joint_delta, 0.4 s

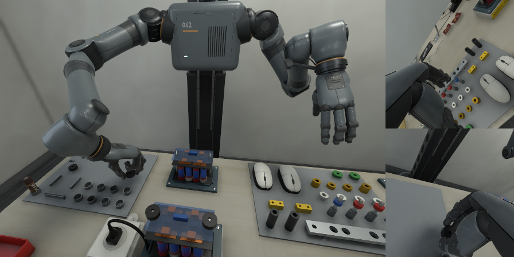R joints 55 52 -64 80 111 -88 -107, 517 -212 793, 0 0 -100, -76 65 0, 20, tips 17 28 123, 25 64 125, 6 65 124, -13 41 59. L joints -3 38 2 139 25 -103 10, 438 346 946, -13 27 -96, -98 11 16, 96, tips 17 13 122, 29 -106 123, 6 -107 125, -18 -107 121. Torso joints 637. Base. Camera 885 39 1190, -85 -10 -52, -11 99 -2

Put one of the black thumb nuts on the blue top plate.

R611459460542495333348485t501511497i500495498m500494498r500503498 L499500500500500501500500 B500500500
